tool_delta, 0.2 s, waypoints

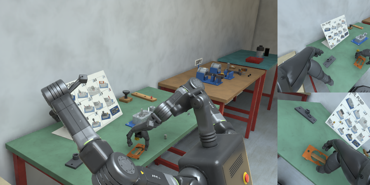R 30 673 1163, -1 100 0, -90 -1 43, 66, tips 15 6 125, 24 88 125, 6 87 125, -9 40 66, -21 39 59. L -212 453 940, 39 86 31, 63 0 -78, 96, tips 15 12 123, 21 -106 124, 4 -106 125, -13 -107 122, -28 -104 102. Base. Camera 714, 2 33 94, 100 -5 0

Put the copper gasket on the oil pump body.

R500500511500500500501t500501500i500500500m500500500r500500500l500500499 L500500500 B500500500
